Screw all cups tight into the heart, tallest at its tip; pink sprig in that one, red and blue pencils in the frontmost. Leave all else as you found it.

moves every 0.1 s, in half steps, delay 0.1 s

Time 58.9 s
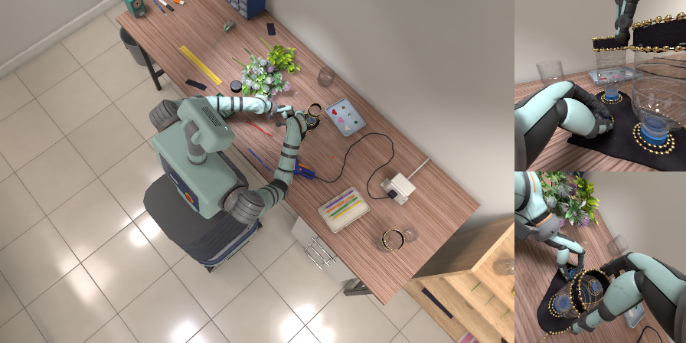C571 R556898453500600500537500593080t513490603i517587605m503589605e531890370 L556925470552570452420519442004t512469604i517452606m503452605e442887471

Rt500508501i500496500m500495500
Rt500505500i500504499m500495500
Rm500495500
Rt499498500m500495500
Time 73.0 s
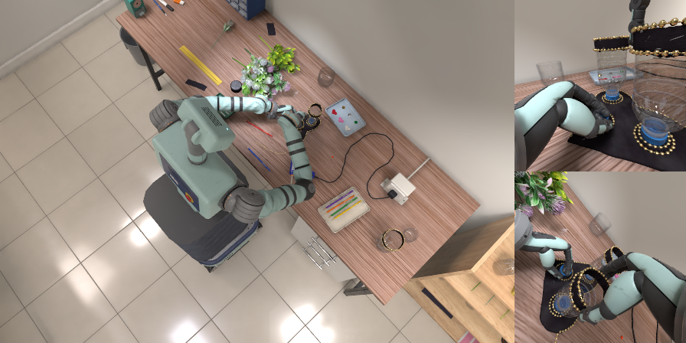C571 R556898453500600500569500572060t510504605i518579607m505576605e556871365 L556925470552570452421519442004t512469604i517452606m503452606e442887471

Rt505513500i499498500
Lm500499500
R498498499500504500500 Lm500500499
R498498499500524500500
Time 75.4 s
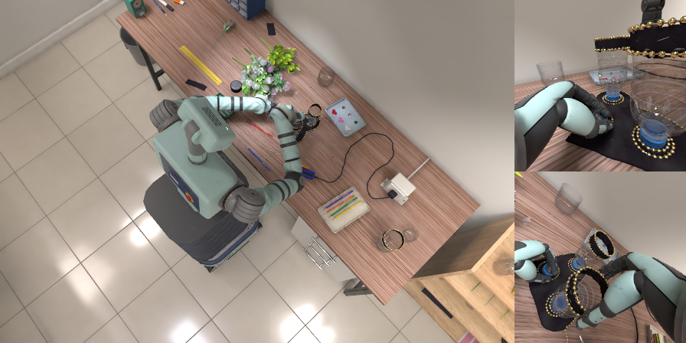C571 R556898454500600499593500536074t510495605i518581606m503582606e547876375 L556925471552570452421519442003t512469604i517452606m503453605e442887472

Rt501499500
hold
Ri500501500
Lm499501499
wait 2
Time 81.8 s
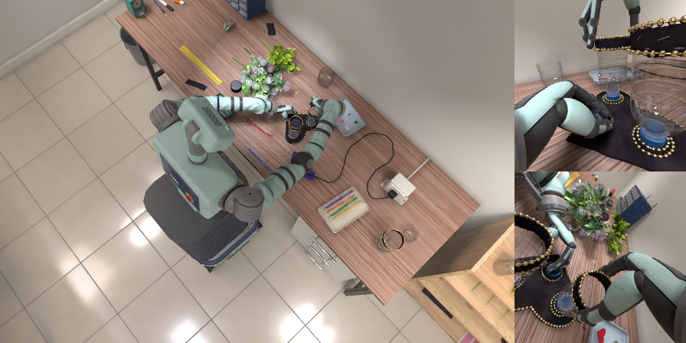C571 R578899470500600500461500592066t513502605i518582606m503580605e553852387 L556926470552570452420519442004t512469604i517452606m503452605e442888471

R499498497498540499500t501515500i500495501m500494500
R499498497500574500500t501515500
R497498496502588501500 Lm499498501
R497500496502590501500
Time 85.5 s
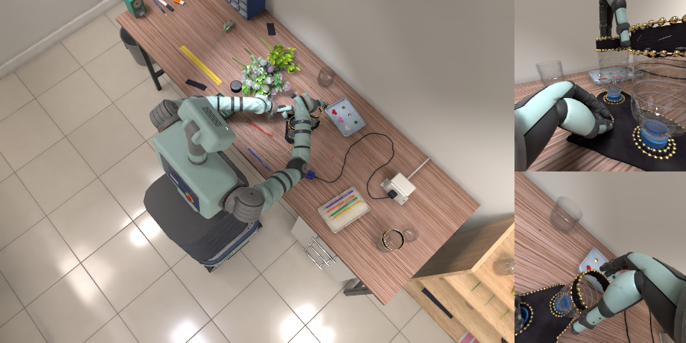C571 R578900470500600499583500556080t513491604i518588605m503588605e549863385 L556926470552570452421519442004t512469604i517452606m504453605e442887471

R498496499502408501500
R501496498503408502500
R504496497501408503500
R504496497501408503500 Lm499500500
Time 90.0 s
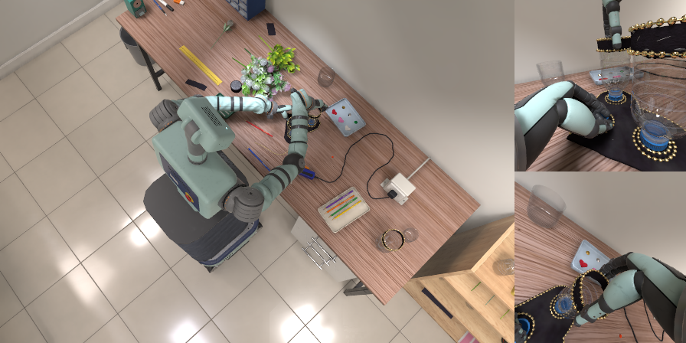C571 R578900470501600500596499528063t513498606i518575606m504574605e546861389 L556925471552570452421519442004t512469604i517452606m504453606e442887471

Rt501503501i499498500m500498500
Rt500499500i500501500m500501500
Ri500501500m500501500
Rt500499500i500502500m500502500 Lm500498501
Rt500499500i500502500m500502500
Rt500498499i500506500m500506500
Rt500496499i500509500m500511500
Rt501495498i499508499
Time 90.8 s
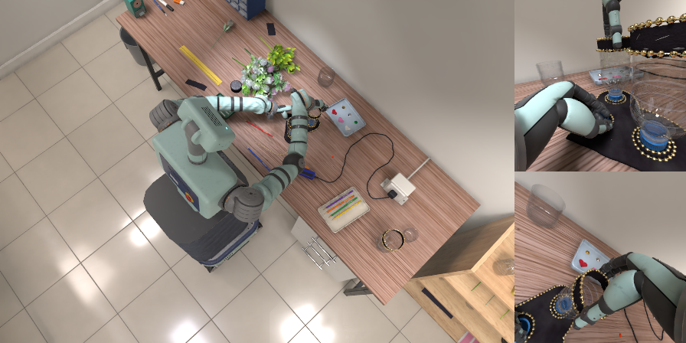C571 R578900470501600500596500528071t512495605i518579606m504578605e546861389 L556926470552570452420519442004t512469604i517452606m504452605e442887471

Rt500495499
hold
Ri500501500
Rt500501500
hold
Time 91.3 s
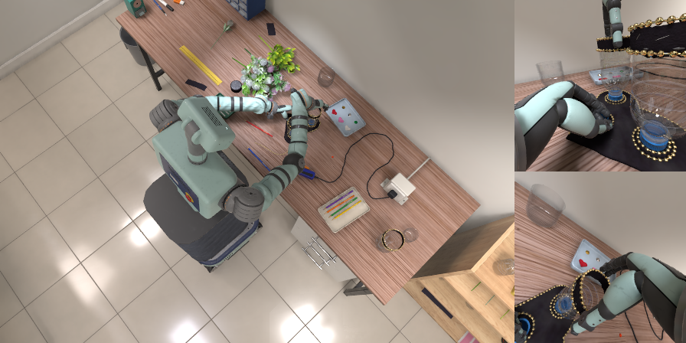C571 R578900470501600500596500527080t512490603i518588605m504588605e546861389 L556926470552570452420519442004t512469604i517452606m504452605e442887471

Rt500501500
Lm499499502
hold
hold
hold
Lm500498501
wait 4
R500498500
hold
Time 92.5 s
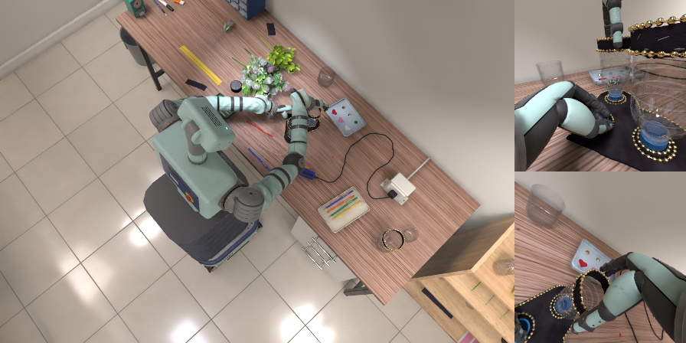C571 R578900470501600500596500527080t512491603i518588605m504588605e546861389 L556926470552570452420519442004t512469604i517452606m504453605e442887471

R501498498
hold
hold
R499492497 L499498497
R498484499 L497492498
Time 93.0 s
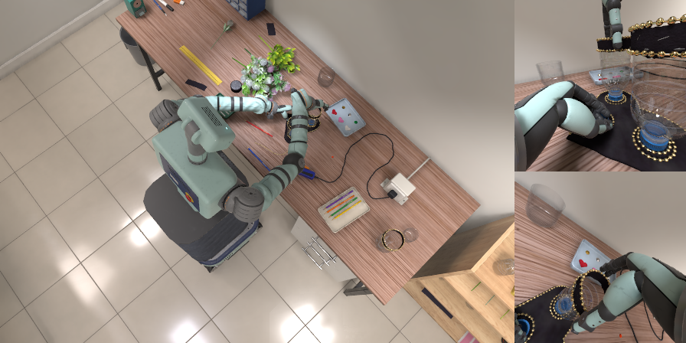C571 R578900470501600500596500527080t512491603i518588605m504588605e546861389 L556925470552570452420519442004t512469604i517452606m504453605e442887471

R498472499 L496482500
R500460496500498500500 L496472500
R502446488498486503500e522484489 L493456501m500501499
R504440477498472508500e534484475 L491438504
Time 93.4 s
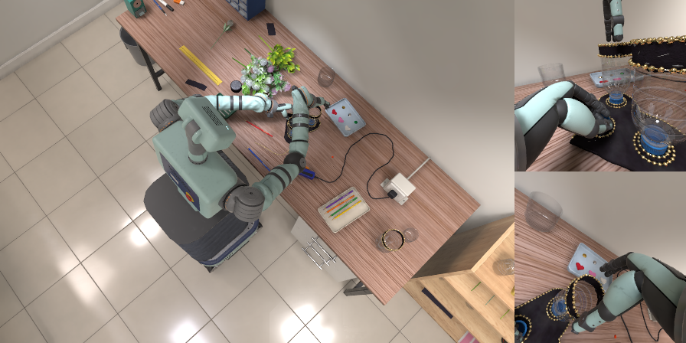C571 R578893470500600499596500530080t512491603i518588605m504588605e546860389 L555922471552571451420519442004t512469604i517452606m503451607e441887472

R509460468496458511500e538496460 L489420508502502501500
R513484459494446510500e540504449 L483406514507506499500
R515494456497440510500 L473410524522514498500
R515492453500440504500 L466420532536522497500
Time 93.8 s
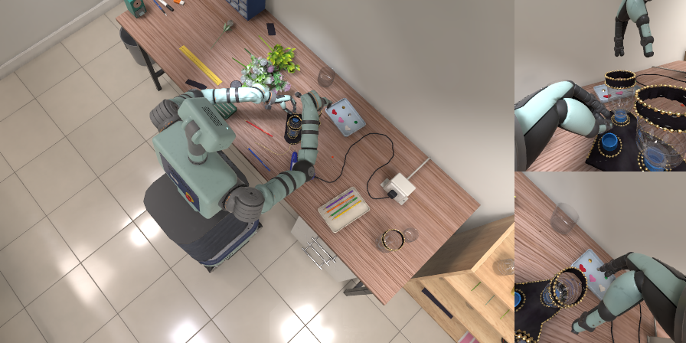C571 R581886462493600495576508565080t512491603i518588605m504588605e557860377 L551902475549574455418523448004t512469604i517452606m503452606e436882480

R513486452503440499500 L460434535545528497500
R513480452506438494500 L458442534550532496500
R512476449509440489500 L458446531550532496500
R512472449510442485500 L458446530549532495500
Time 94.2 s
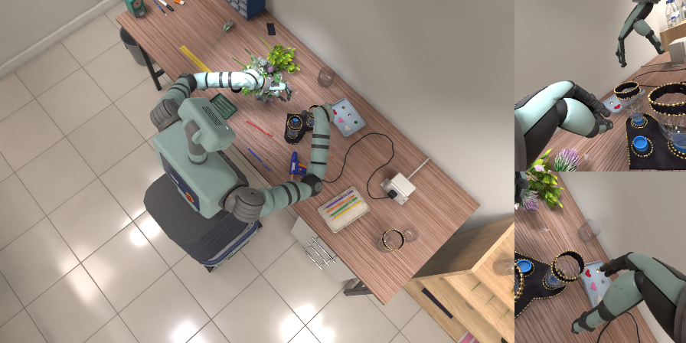C571 R584884453499600496544504590080t512491603i518588605m504588605e562861366 L543891483544585472411538475004t512469604i517452606m503452606e430871490

R509468450512444482500 L459446525550534493500
R508466449514444478500 L458448522550534493500
R505466450515446474500 L457448520550534493500e469456519
R501464453514450471500 L458448518550534491500e467462514
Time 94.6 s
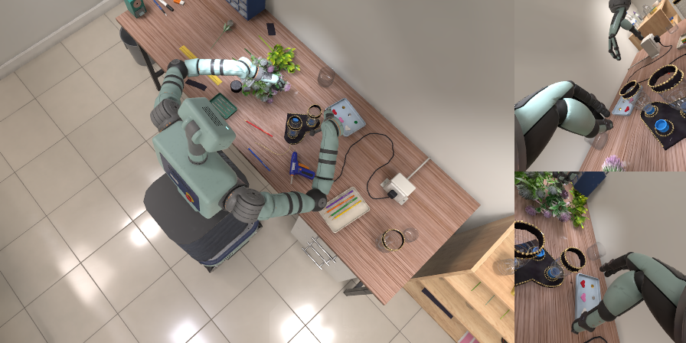C571 R587876442517598511496489599080t512491603i518588605m504588605e566863348 L533878490544590498412544519004t512469604i517452606m503452606e420856499

R497460452515452469500 L460450514549534490500
R494458453517452466500 L461450513549532490500
R492458457516454463500e495512456 L462452511550532489500
R488458457517456461500e492514461 L460452510550532489500
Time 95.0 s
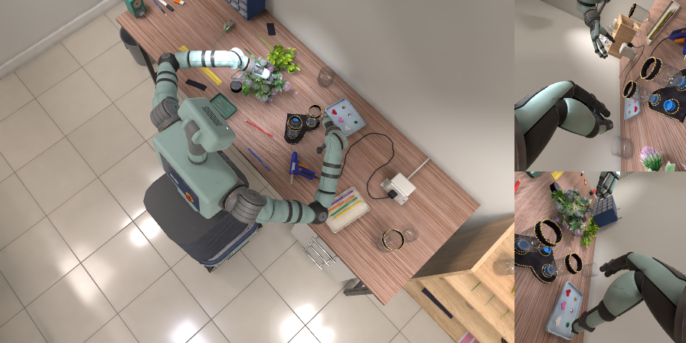C571 R586867433534588532458484589080t512491603i518588605m504588605e566865337 L524868494553582519425536555004t512469604i517452606m503452606e412848500

R482458458517456461500 L461452508551532490500
R478456461518458460500 L462452506551532490500
R476456461516460459500 L464454503549532490500
R476460464515462460500 L465458501546530491500
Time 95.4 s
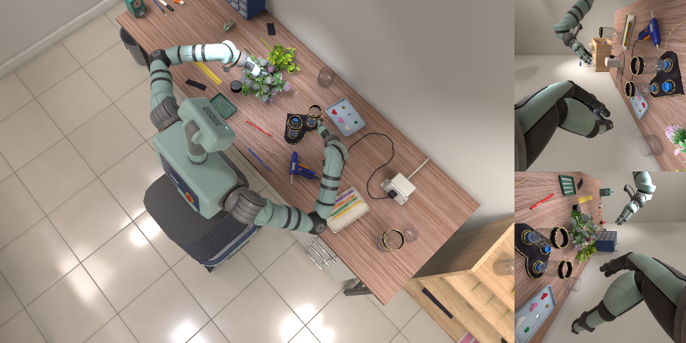C571 R583858425544572553431489571080t512491603i518588605m504588605e565866330 L517858496564570532441518579004t512469604i517452606m503452606e406844500

R481468473513470468500 L474466502536524493500
R486478483510480478500 L484478500523516495500
R493488492 L491488500511508497500
R497496496501496498500
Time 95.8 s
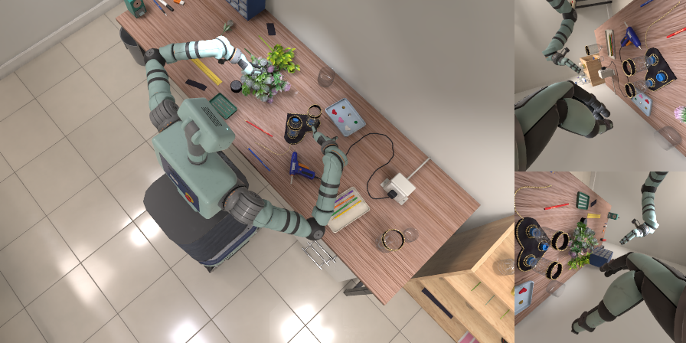C571 R579852421546557568417500556080t512491603i518588605m504588605e563867324 L513852496573558536455501589004t512469604i517452606m503452606e401841500

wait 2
R498496499 L499498497
hold
B500498500
B499493500
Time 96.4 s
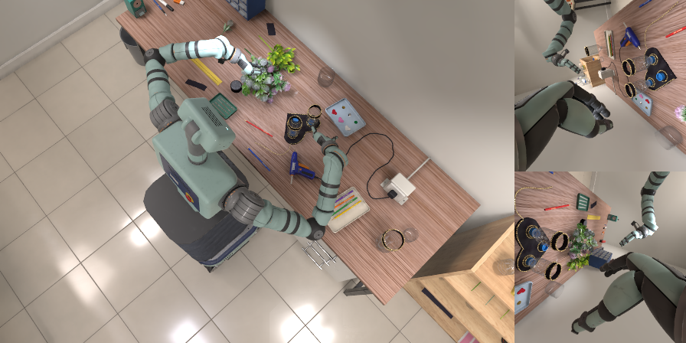C571 R579852421545557568416500555080t512491603i518588605m504588605e563867324 L513852496573558536455500589004t512469604i517452606m503452606e401841500

B498486500
B497478500
B497470500
B496464499
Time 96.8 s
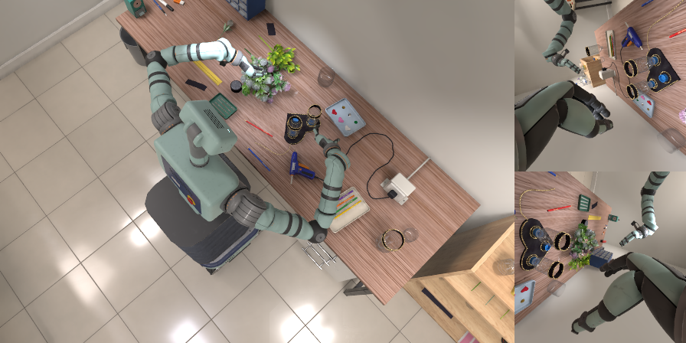C571 R583852415545557568416501555080t512491603i518588605m504588605e569867316 L516852491573558536455501589004t512469604i517452606m503452606e407841492

B495457499
B494452500
B493447500
B493442499
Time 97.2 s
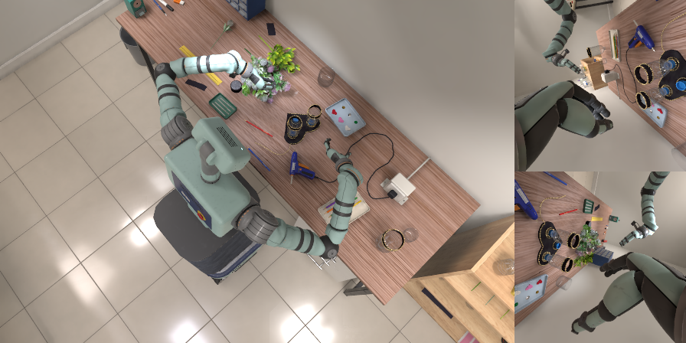C571 R593852401545557568417500555080t512491603i518588605m504588605e577867304 L526852476573558536455501589004t512469604i517452606m503452606e415841480

B493437499
B492434499
B491432500
B491431500
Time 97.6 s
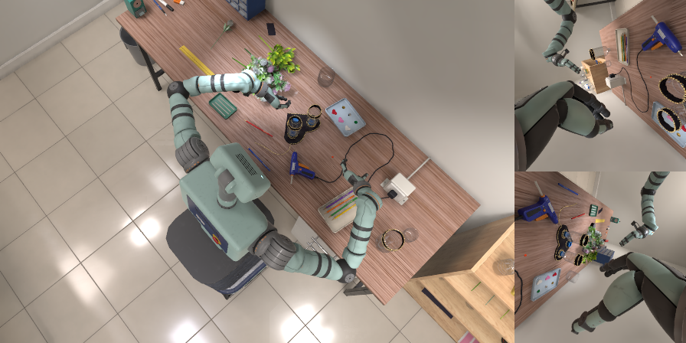C571 R608852378545557568417500555080t512491603i518588605m504588605e592867281 L542852453573558536456501590004t512469604i517452606m503452606e431841457

B492430499
B492431499
B492432499
B492433499
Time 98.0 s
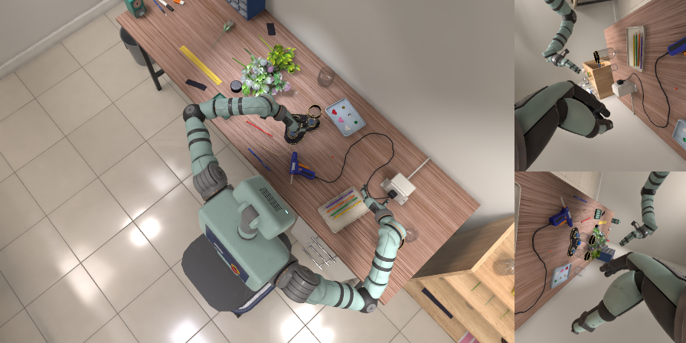C571 R625852352546557568417500555080t512491603i518588605m504588605e610867255 L560852427573558536456500590004t512469604i517452606m503452606e448841431

B492435500
B492439500
B493443499
B494448499
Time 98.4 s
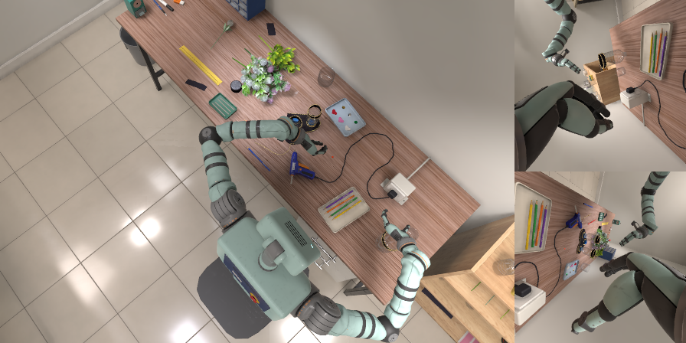C571 R642852327546557568417500556080t512491603i518588605m504588605e625867231 L576852403573558536456500590004t512469604i517452606m503452606e464841407

B494454500
B495460500
B496466499
B497473499
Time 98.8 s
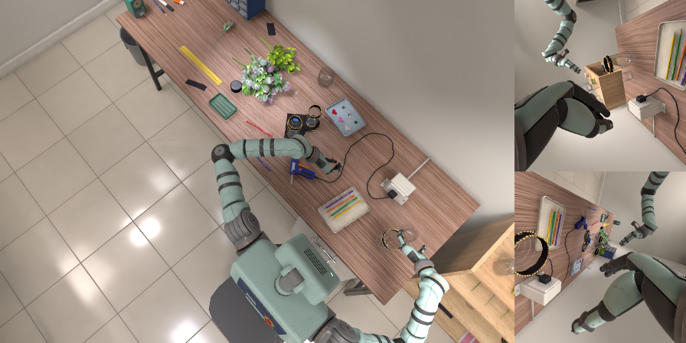C571 R654852309546557568417500556080t512491603i518588605m504588605e637867213 L588852385573558536456500590004t512469604i517452606m503452606e476841390

B498480500
B499488500
hold
hold
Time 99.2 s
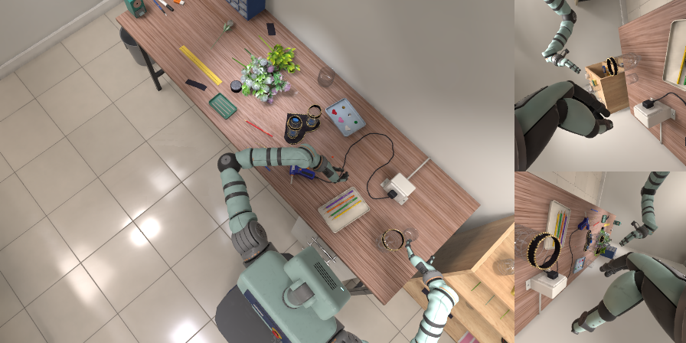C571 R659852301546557568417500556080t512491603i518588605m504588605e642867205 L594852377573558536456500590004t512469604i517452606m503452606e482841382

hold
hold
hold
hold
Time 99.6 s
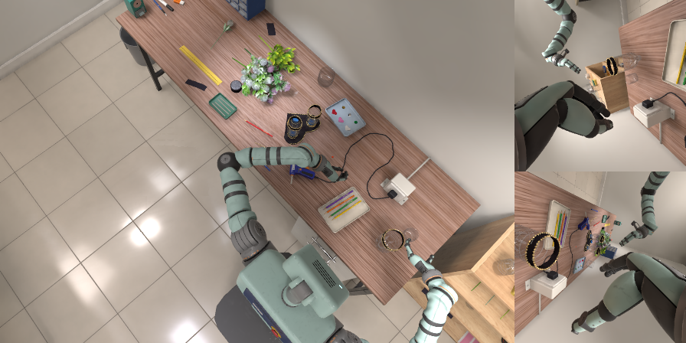C571 R658852302546557568417500556080t512491603i518588605m504588605e642867205 L593852378574558536456501590004t512469604i517452606m503452606e482841382

Lt500502501i500497500
Lt500516503i501480501m500490502
Lt498538499i501458496m500468500
Lt499551490i500449488m500452493
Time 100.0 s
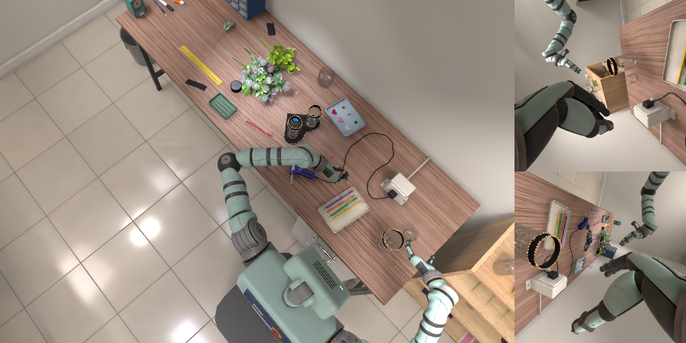C571 R659852302546557568417500556080t512491603i518588605m504588605e642867205 L593852377573558536456500590011t512472605i518447606m503450606e482841382

Lt500547483i500458484m500451486
Lt500531484i499475486
Lt501515489i500488492
Lm500492494
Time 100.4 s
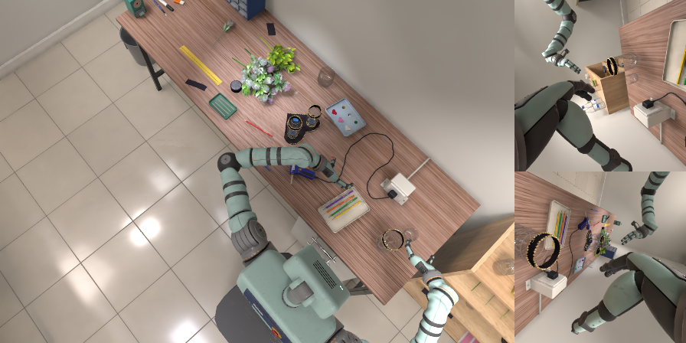C571 R659852302546557568417500556080t512491603i518588605m504588605e642867205 L593852378574558536456501590080t512525595i518395593m503397597e482841382

hold
L502504492t501496504i500505504m500505504
L506518481501502503500m500505504
L516536463501506507500i500506504
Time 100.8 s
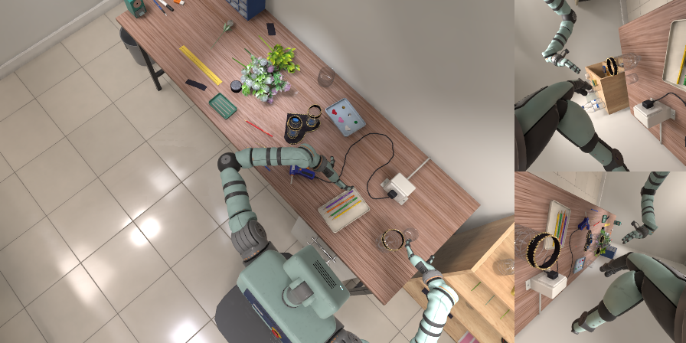C571 R659852302546557568417500556080t512491603i518588605m504588605e642867205 L593853377573558536456501590080t512531590i518391591m503391592e482841382

L526554446500510509500t500497502i500505504m500504503
L531562432500510509500i500504503
L533564424501510510500t500498501
L534558418502508508500t500497502
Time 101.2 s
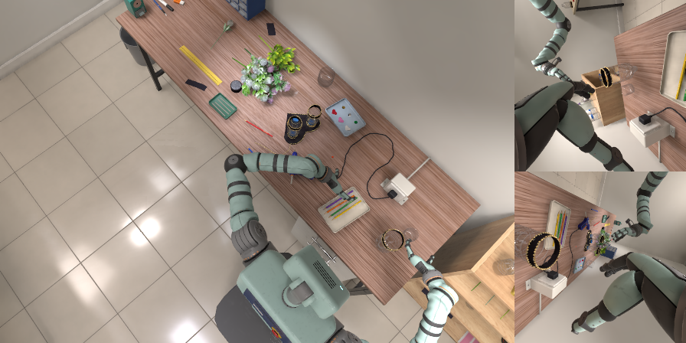C571 R659852302546557568417500556080t512491603i518588605m504588605e642867205 L599864366572562531461498592080t513526594i518398596m503397597e489847382

L532550413502508505500t500498501i500502501m500501500
L534542409503506504500t500490505i500509504m500505502
L534532405503504502500t500499501i500501500m500501500
L535520400503502499500t500492504i500505502m500503501e574550470
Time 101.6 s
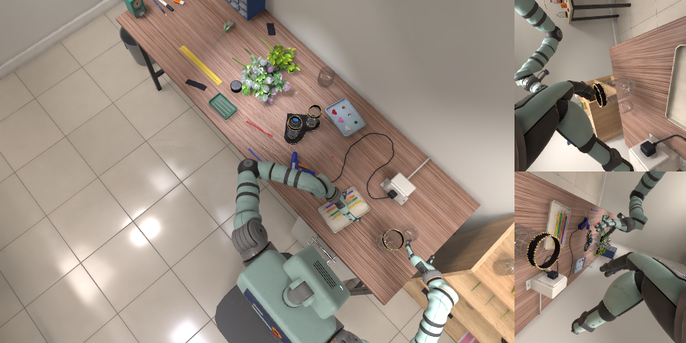C571 R659852302546557568417500556080t512491603i518588605m504588605e642867205 L607877348570565529467495594080t513522596i518401598m503399598e502856381

L534508398502500497500t500503499i500495498m500497499e576552462
L531494398501496494500e576548458
L529480397500492491500e580542451
L527468401497490489500e579538443
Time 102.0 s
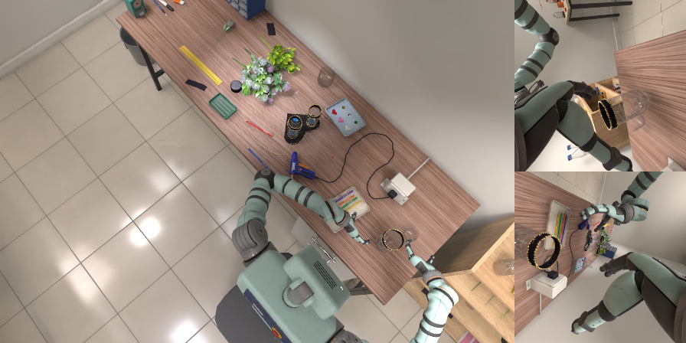C571 R659852302546557568417500556080t512491603i518588605m504588605e642867205 L615879326571563530466493594080t513520598i518401598m503399598e519867373

L527458405495488488500t500501499e579532436
L540476435495488488500
L563514480498492492500
L564536513
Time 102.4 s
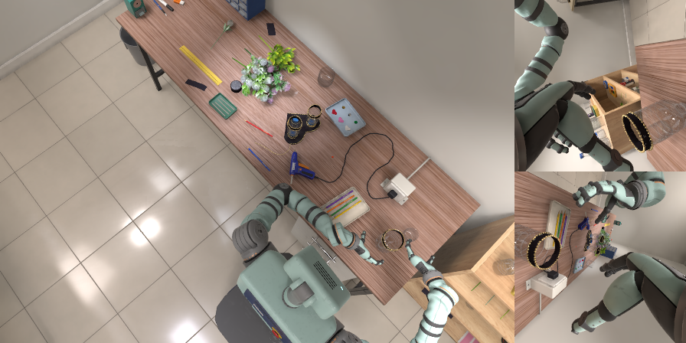C571 R659852301546557568417500556080t512491603i518588605m504588605e642867205 L623873307573558535457499590080t513522596i518399597m503398598e536874360

L547532522498500499500
L527520517498500499500
L509508509
hold
